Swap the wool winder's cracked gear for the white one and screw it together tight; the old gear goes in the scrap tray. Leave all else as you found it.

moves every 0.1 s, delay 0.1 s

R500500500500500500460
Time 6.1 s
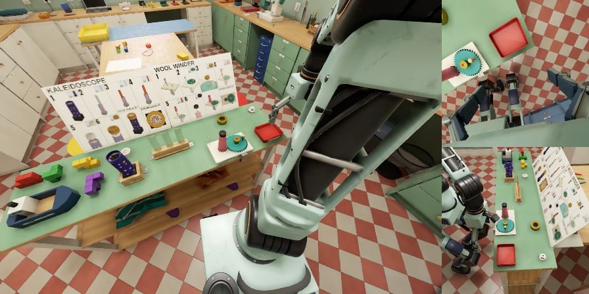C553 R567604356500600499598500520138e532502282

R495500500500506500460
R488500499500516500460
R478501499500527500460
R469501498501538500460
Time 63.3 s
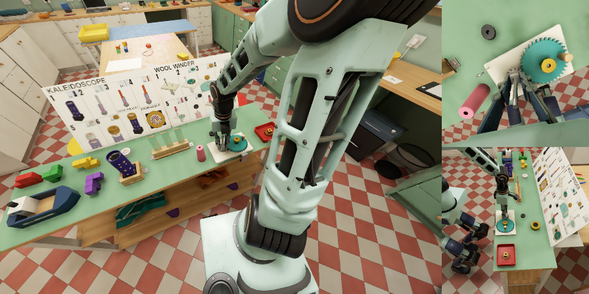C553 R502637353500600500598500521028e530506296

hold
hold
R500497500500500500516
R500489500
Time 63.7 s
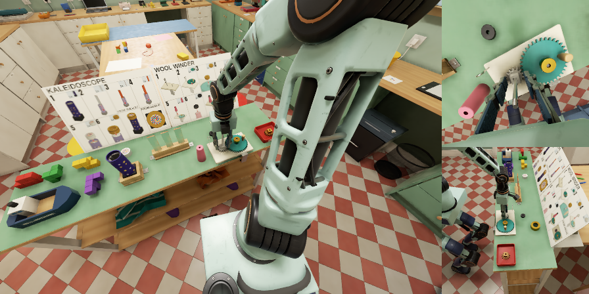C553 R502637353500600500598500521042e530506296

R500477500500499500500
R500462500500497500500
R500452500500495500500
R500447500499494500500
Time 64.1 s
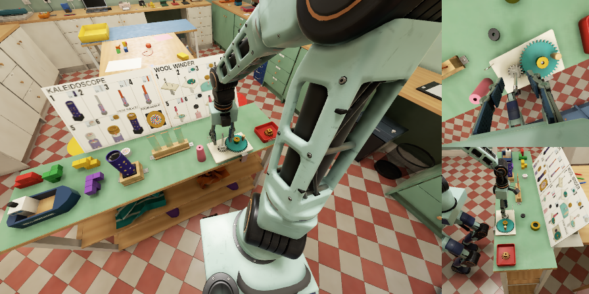C553 R502624353500600501597500524058e529503289

R495449497499494500500
R484456493499494500500
R472473487499494499500
R462499484499495499500
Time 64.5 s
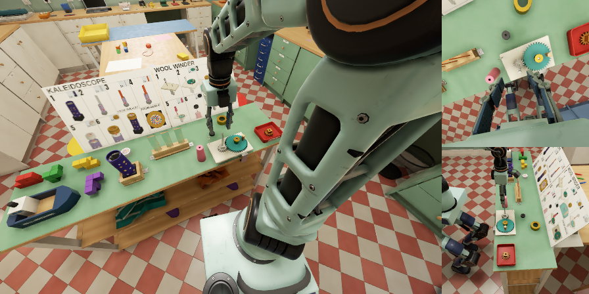C553 R497604352500600500595500532058e525500275

R458519483500495500500
R460529483500494501500
R470529486500495501500
R481527492
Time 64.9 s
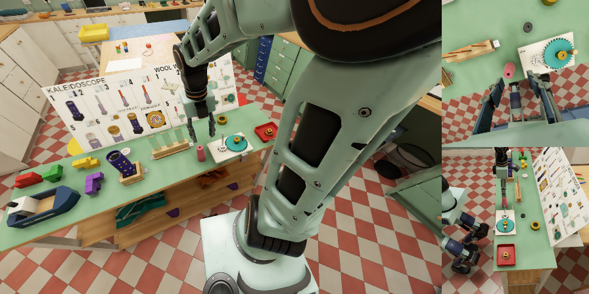C553 R480612344500600500592500540058e523501278

R492520497500499501500
hold
R500502500
R501500500500500500500
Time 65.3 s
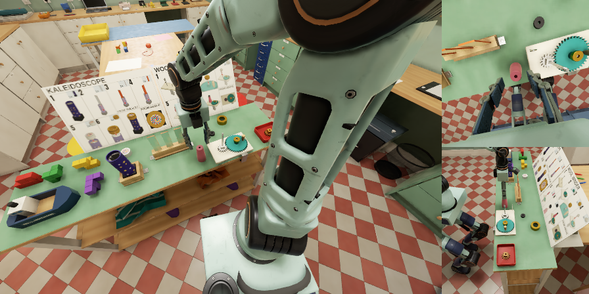C553 R477619343500600500591500541058e523502284

hold
R500502500
R500507500
R501513499
R501518499
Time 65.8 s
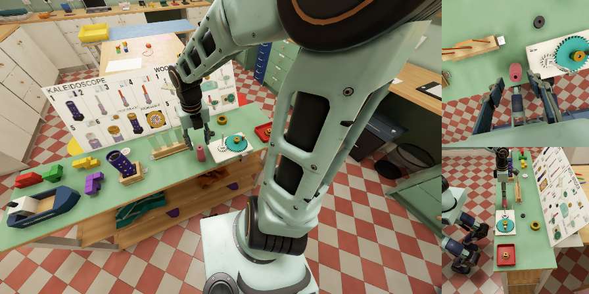C553 R477621343500600500591500541058e523502285

R500520500
R500517500
R500511499
R500505500
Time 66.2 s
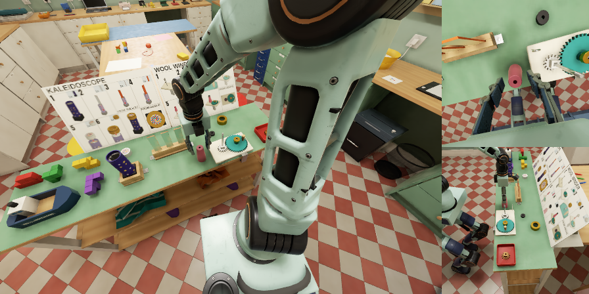C553 R477628342500600500591500542058e523504290

hold
hold
R500499500500500500466
hold
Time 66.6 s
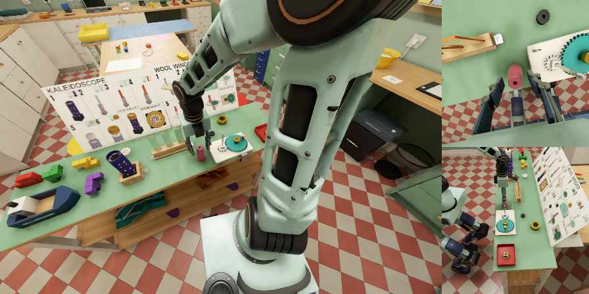C553 R477629343500600500591500542058e523504291

hold
hold
hold
hold
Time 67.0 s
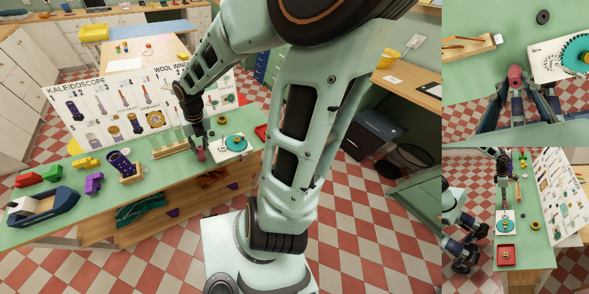C553 R477629343500600500591500542033e523504291

hold
hold
R500491500
R500479500500501500500
R503465501500504500500
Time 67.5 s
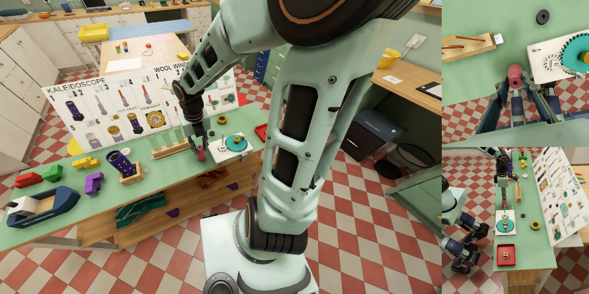C553 R477628342500600500591500541033e523503290

R506456503500506500500
R513452505500506500500
R521455509499507499500
R529461514499507499500
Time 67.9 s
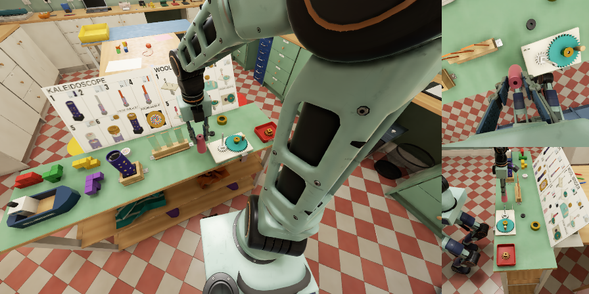C553 R480610344500600501594500535033e523500277

R535466517499507500500
R538472517500507500500
R538478517500507499500
R526495512500504499500
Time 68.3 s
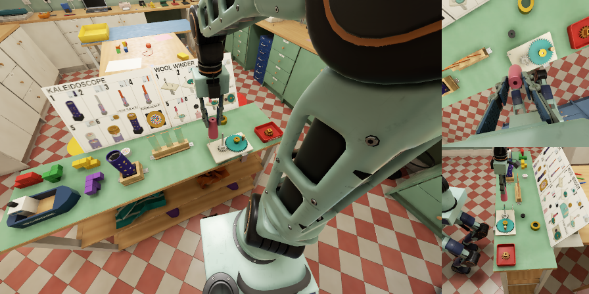C553 R494594350499600500597501524033e523500270

R513510506500502499500
R505510502
hold
hold
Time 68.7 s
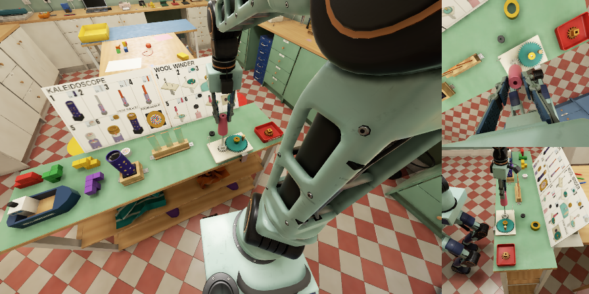C553 R502595354500600500598500520033e524500272

R499501500
R499503500
R500505499
R500505499
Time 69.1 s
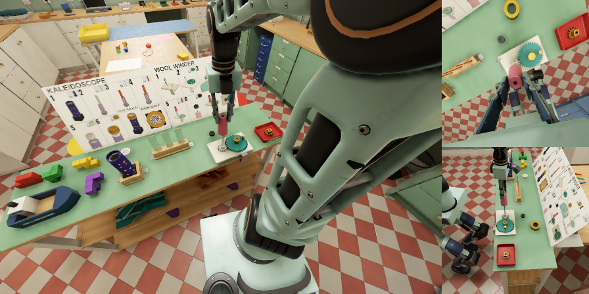C553 R502595354500600500598500520033e524500272

R500505500
R500505500
R500506500
R500506500
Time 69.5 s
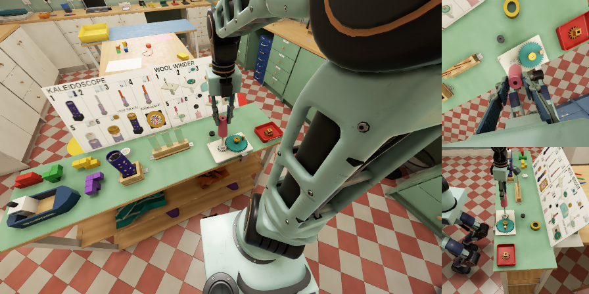C553 R502598353500600500598500520033e524500273

R500505500
R500505500
R500506500
R500506500
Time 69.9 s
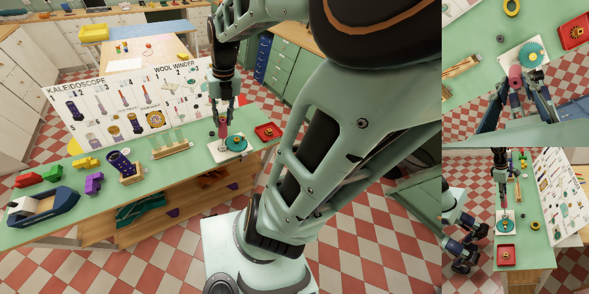C553 R502600354500600500598500520033e524500274

R500505500
R500505500
hold
hold
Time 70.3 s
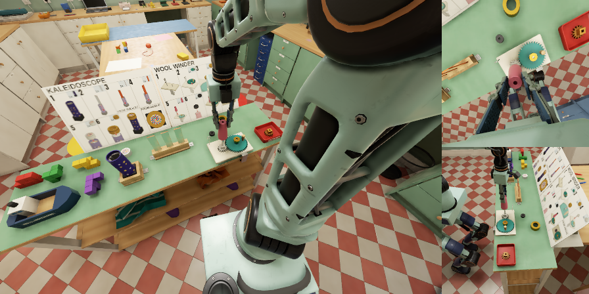C553 R502603354500600500598500520033e525500275

hold
R499509500
R499519500
R500529500
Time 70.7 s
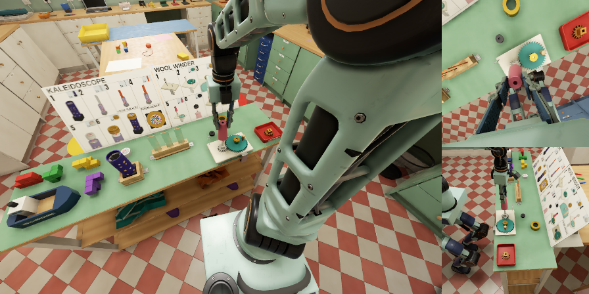C553 R502604354500600500598500520033e525500276

R500533500
R500529500e507503517
R500521499
R500514499500500501500
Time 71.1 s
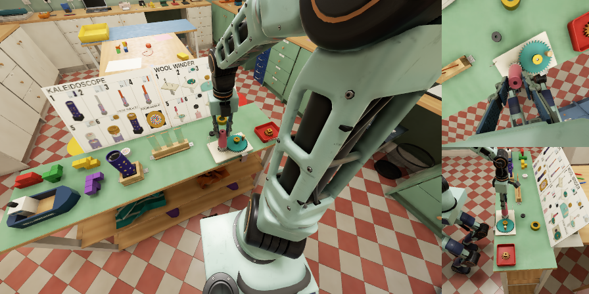C553 R502618353501600500598499520033e527502283

R499512499
R499507499
hold
hold
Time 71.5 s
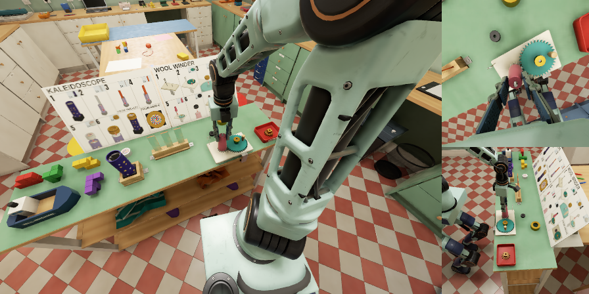C553 R501622354500600500598500520033e528502286

R500500500500500500500
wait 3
R500500500500500500525
hold
hold
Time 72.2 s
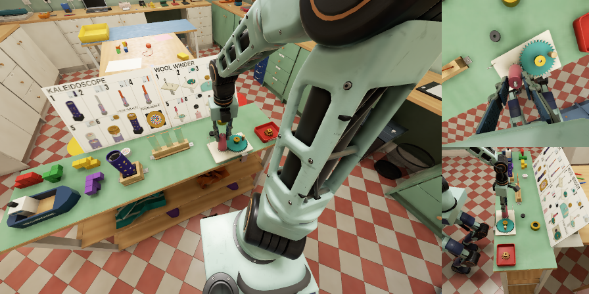C553 R502622354500600500598500520034e528502286

hold
R500499500500500500493
R500494500500499500500
R500485499500496500500
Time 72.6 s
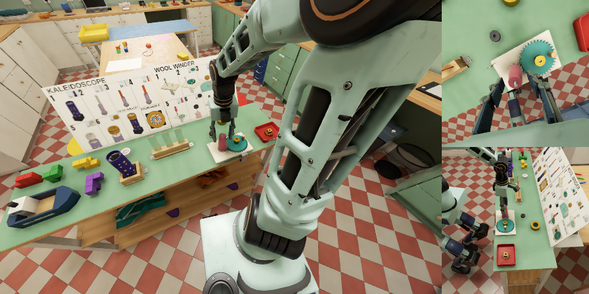C553 R502622354500600500598500520057e528502286

R500472499500484500500
R500462501500470500500
R497458505500461499500
R494462511499459499500
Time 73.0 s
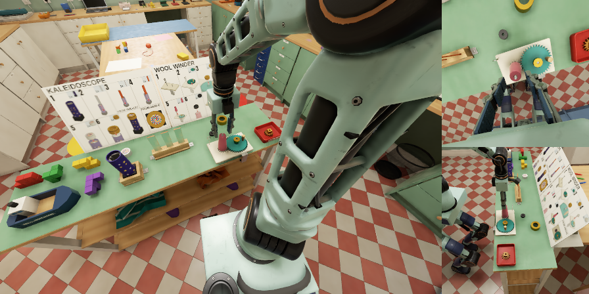C553 R501611354500600501590500544050e526501279

R490486520499457499500
R487516527500457500500
R486535528500457500500
R487540525500457500500
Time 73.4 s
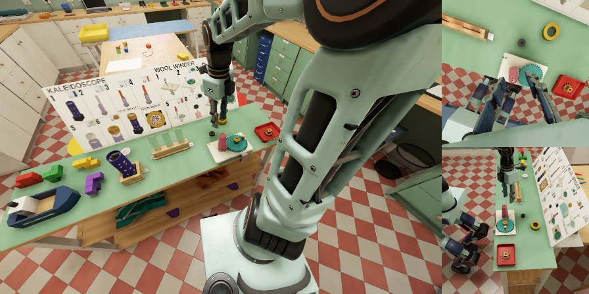C553 R498605361500600500546500589050e528502285

R488541524501456500500e514520548
R489541523501457500500
R488541523501459501500
R488538521501462501500
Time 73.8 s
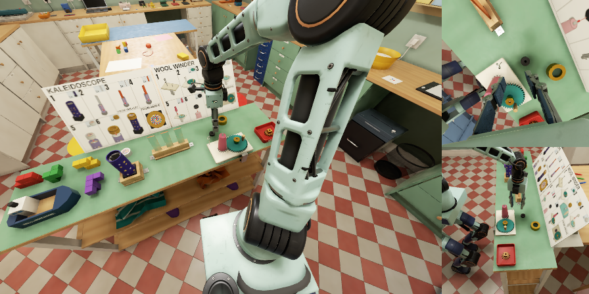C553 R493622372500600499481501598050e534511307

R491530517501474500500
R494522512501488500500
R497511506
R499504502
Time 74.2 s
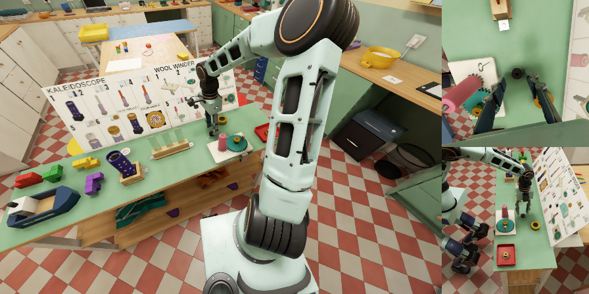C553 R489636379500600499445501584050e535520320

hold
R500500500
hold
R501506500
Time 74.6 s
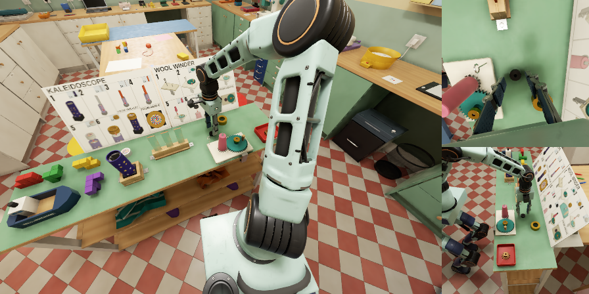C553 R488637380500600500445500584050e535521321

R501514500
R500519500
R500518500
R500511500
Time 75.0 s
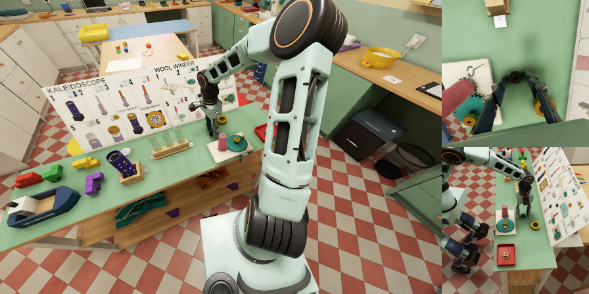C553 R489643380500600500445500584050e535523323

hold
hold
R500500500500500500472
R500500500
hold
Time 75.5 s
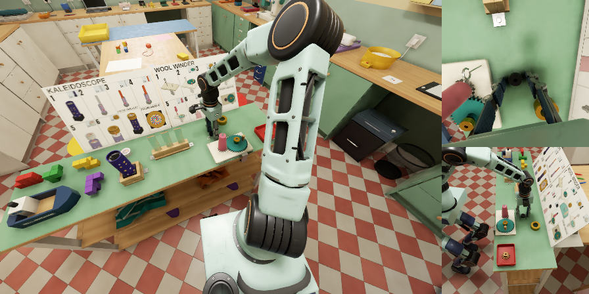C553 R489645380500600500445500584049e534524325

hold
hold
hold
hold
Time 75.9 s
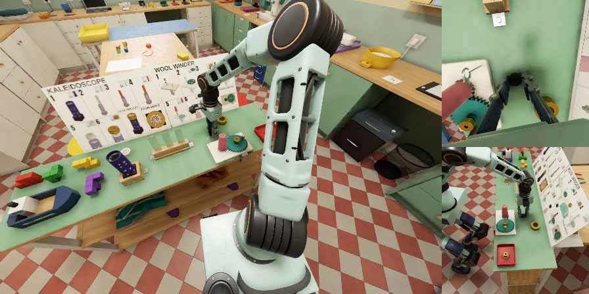C553 R489645380500600500445500584028e534524325

R500500500500500500504
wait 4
R501491499500498500500
R502480497500494500500
R504469492500480500500
R507464486500465499500
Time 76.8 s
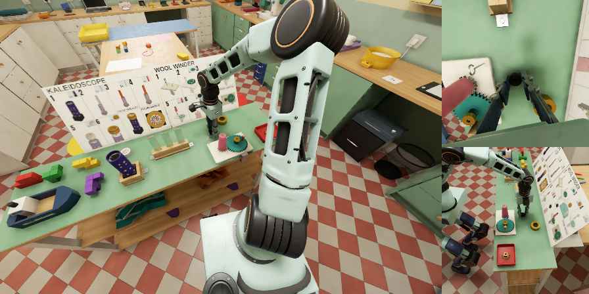C553 R489640379500600500442500581028e535522322

R510461481500457499500e521484474
R512462477500455500500
R513463476499456500500
R512463476499456499500
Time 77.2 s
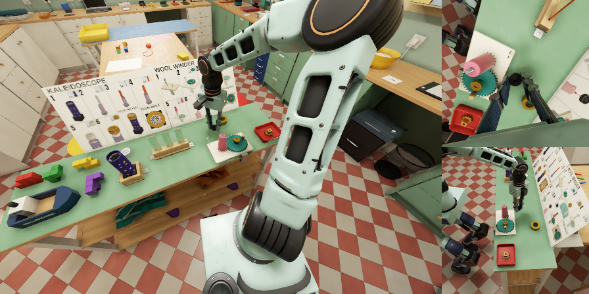C553 R493624372500600501406499534028e543515310

R512462475499455499500
R512466475499456499500e525497476
R513480474498456499500e545514494
R513495477498461499500e557530512
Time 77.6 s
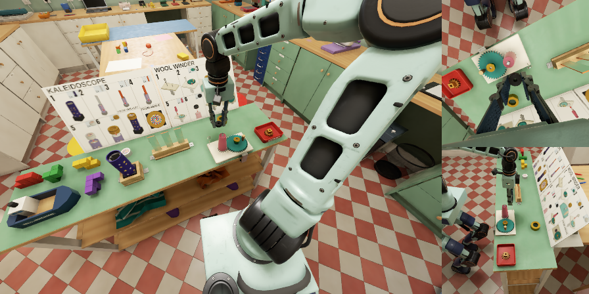C553 R498608361500600501405500468028e551509296

R509507487499475500500e546531520
R503514495499489500500e527524520
R499512499e511513513
R499505500500500500500
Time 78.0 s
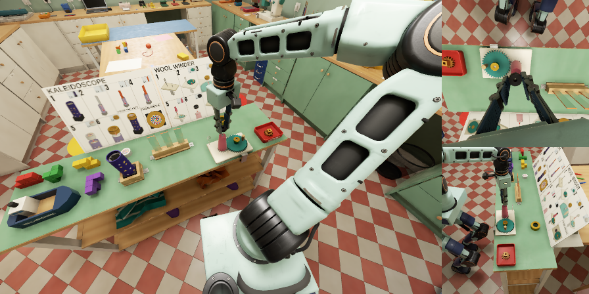C553 R502609354500600500425500433028e569521302

hold
hold
hold
R500502500e503504503
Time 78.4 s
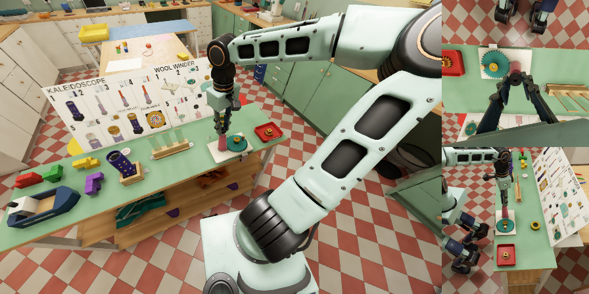C553 R501610354500600500426500433028e570522303

R500504500e505507506
R500505500e505507506
R500505500e503505505
R500506500e502504504
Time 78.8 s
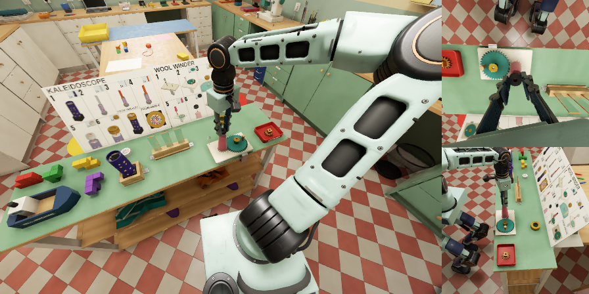C553 R501612354500600500425500433028e572524305

R500506500e503504504
R500506500e502504504
hold
hold
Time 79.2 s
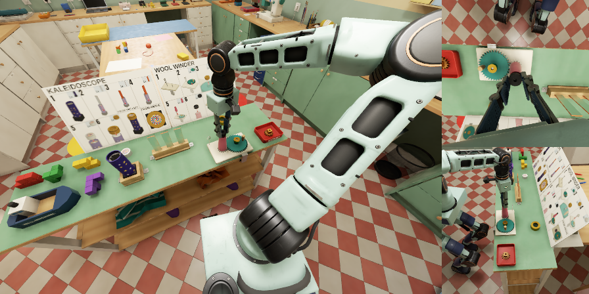C553 R501615354500600500426500433028e573526307

hold
R501501500
R501503501
R500500500
hold
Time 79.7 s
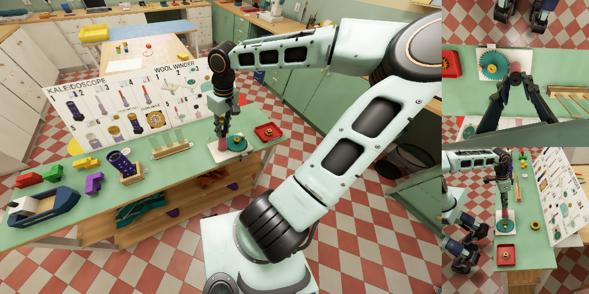C553 R501615354500600500426500433028e573526307

hold
hold
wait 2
R501500501500524500500
R501501501500549500500
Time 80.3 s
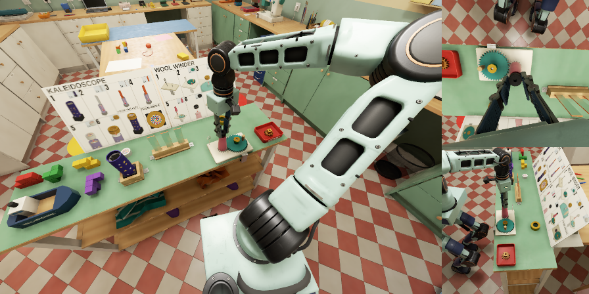C553 R501615354500600500423500437028e573526307

R501501501500557500500
R501501500500558500500
R501501500500558500500
R501501500500557500500
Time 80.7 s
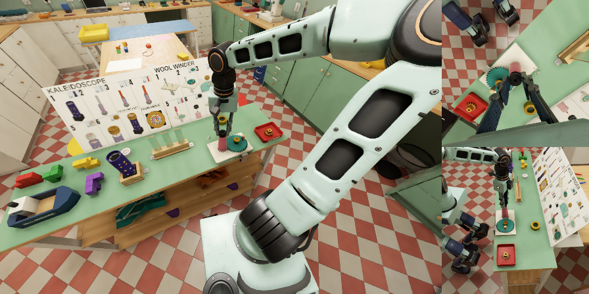C553 R502615354500600500402500518028e563515299

R500502500500556499500
R500502500500556499500
R500502500500557500500
R500502500501558500500
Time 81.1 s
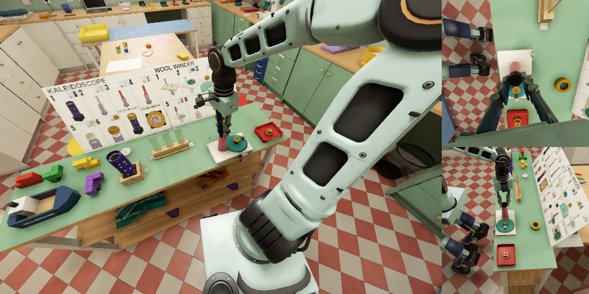C553 R502614354500600499450500586028e549507291

R500502500500558499500
R500502500500557500500
R500502500500558500500
R500502501500558500500e489498497
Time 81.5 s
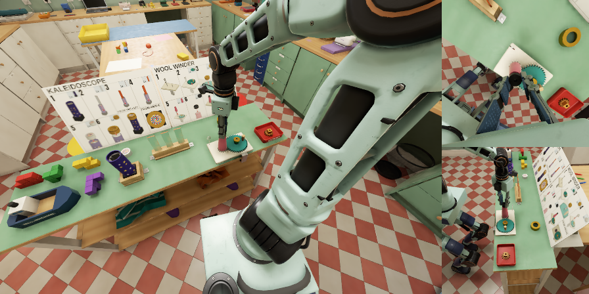C553 R502614354500600500535500594028e537503285

R500502501500557500500
R500502501500556500500
R500502501500557500500
R500502501500557500500
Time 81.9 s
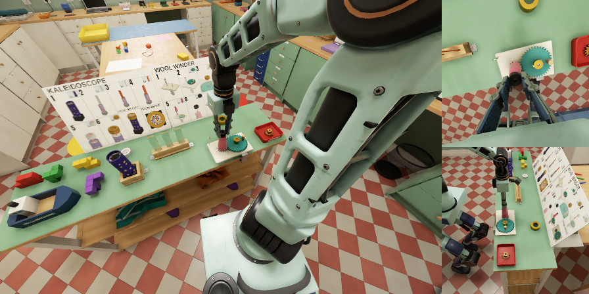C553 R502615354500600500594500534028e532502283

R500502501501556500500
R500502501501556500500
R500502501500557501500
R500502501500557501500
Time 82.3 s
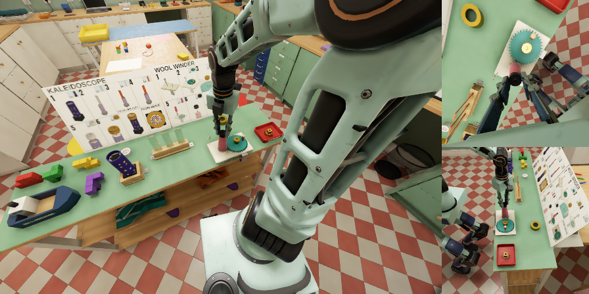C553 R502615354500600500587500450028e529501282

R501502501500558500500e500500501
R501501501500557500500
R501501501501557500500
R501501501501558500500
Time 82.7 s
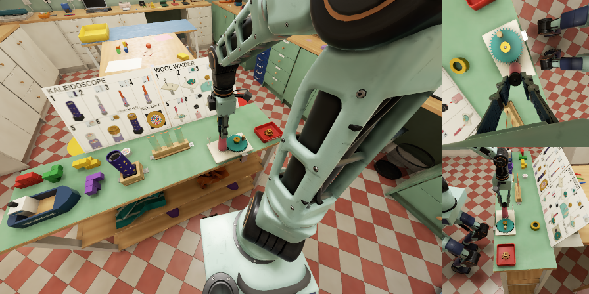C553 R501615354500600500518500402028e529501282

R501501501500558500500
R501501501500555500500
R501501501500546500500
R501501501500534500500
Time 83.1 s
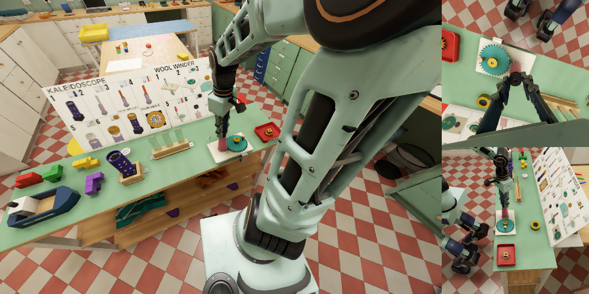C553 R502615354500600500438500421028e527501282

R501501501500529500500
R501501501501526500500
R501501501501516500500
R501501501500505500500
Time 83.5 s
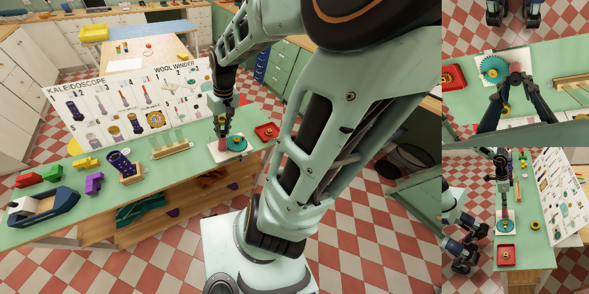C553 R502615354500600500412500453028e526501282

hold
hold
R500500500500500500500
hold
hold
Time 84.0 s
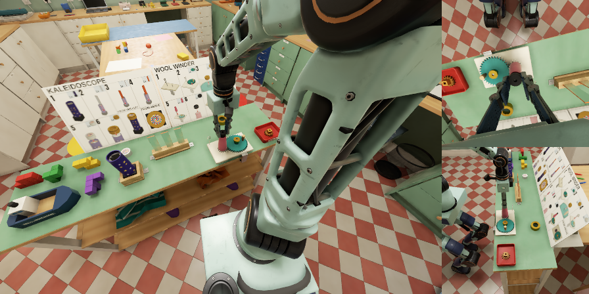C553 R502615354500600500410500456028e526501281

hold
R500501501500498500512
R501501501500493500500
R501501500500474500500
R500501499500454500500
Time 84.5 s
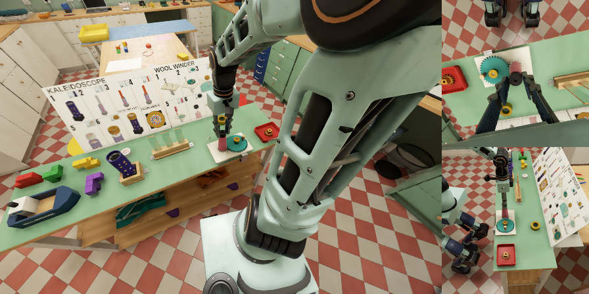C553 R502615354500600500412500452039e526501282

R499500500500444500500
R500500500500443499500
R500500500500443499500
R500500500500442500500
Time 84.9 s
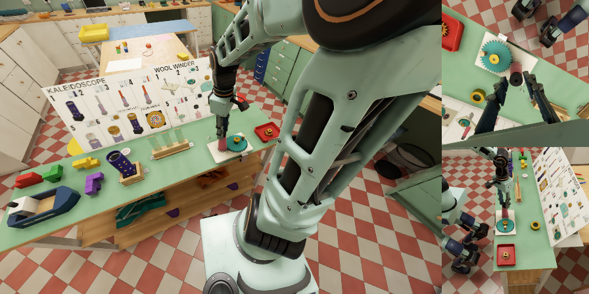C553 R502615354500600500470500405040e527501282

R500500500500443500500
R500500500500442500500
R500500500500443499500e506501502
R500500500500443499500
